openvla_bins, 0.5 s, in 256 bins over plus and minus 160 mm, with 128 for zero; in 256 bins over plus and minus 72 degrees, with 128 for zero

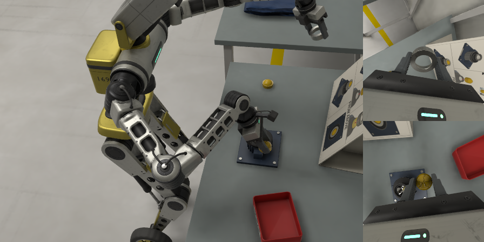R 272 74 1516, 52 62 59, -14 74 -66, 40. L 501 -322 1726, 48 63 61, 55 33 -77, 58. Base. Camera 1315, -11 -67 -73

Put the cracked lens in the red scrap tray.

135 203 63 131 143 143 70 128 128 128 128 128 128 112 128 128 128
